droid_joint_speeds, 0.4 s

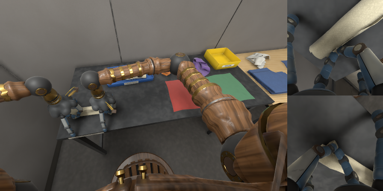R joints 8 77 -92 111 77 -93 21, 470 152 27, 0 0 -100, 15 99 0, 0, tips 0 -7 180, 116 0 177, 0 11 179, -126 0 173. L joints 76 100 -109 134 -96 69 -25, 471 357 26, 0 -1 -100, 12 -99 1, 0, tips 0 17 178, 116 0 177, 0 -1 178, -116 0 177. Torso joints 270. Base. Head -10 54. Camera 108 -9 654, 58 -10 -81, -17 -99 0

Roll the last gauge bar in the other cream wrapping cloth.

[0.00, -0.01, -0.01, 0.01, -0.02, 0.01, 0.01, 1.00, 0.000, 0.000, 0.000, 0.000, 0.000, 0.000, 0.000, 0.000, 0.000, 0.000, 0.000, 0.000, 0.00, -0.01, -0.03, 0.01, -0.04, 0.00, 0.02, 1.00, 0.000, 0.000, 0.000, 0.000, 0.000, 0.000, 0.000, 0.000, 0.000, 0.000, 0.000, 0.000, 0.000, 0.000, 0.000, 0.000, 0.00, 0.00]
